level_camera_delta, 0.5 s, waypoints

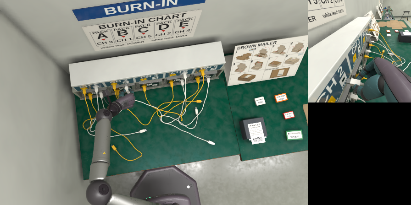R -138 1379 328, -10 77 63, 99 0 16, 3, tips 15 34 124, 16 60 126, 6 45 63, -10 43 56, -22 41 51. Base. Camera 1581, 0 98 19, 100 0 0

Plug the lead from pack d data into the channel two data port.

R498500512494509499497t502515495i502485495m500500500r500500500l501499500 B500500500
